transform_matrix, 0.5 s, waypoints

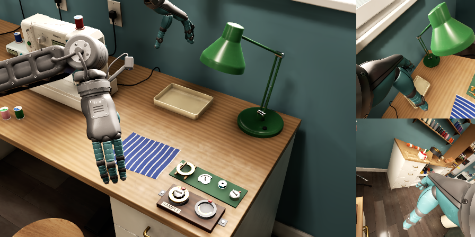R 529 -341 341, 8 2 -100, 71 -70 4, 96, tips 15 -12 123, 21 106 124, 4 106 125, -13 107 122. L 358 157 347, 3 -11 -99, -51 -86 8, 96, tips 15 12 123, 21 -106 124, 4 -106 125, -13 -107 122. Base. Camera 960 -787 917, -42 67 -62, 85 53 0
right matrix: 0.699 0.710 0.083 0.529 0.711 -0.703 0.024 -0.341 0.075 0.042 -0.996 0.341; gripper: 0.096; thumb: 0.015 -0.012 0.123; index: 0.021 0.106 0.124; middle: 0.004 0.106 0.125; ring: -0.013 0.107 0.122
left matrix: 0.859 -0.510 0.029 0.358 -0.505 -0.856 -0.109 0.157 0.081 0.079 -0.994 0.347; gripper: 0.096; thumb: 0.015 0.012 0.123; index: 0.021 -0.106 0.124; middle: 0.004 -0.106 0.125; ring: -0.013 -0.107 0.122
base: 0.000 0.000 0.000

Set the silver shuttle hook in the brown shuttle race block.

left matrix: 0.836 -0.546 0.053 0.363 -0.537 -0.835 -0.123 0.146 0.112 0.074 -0.991 0.365
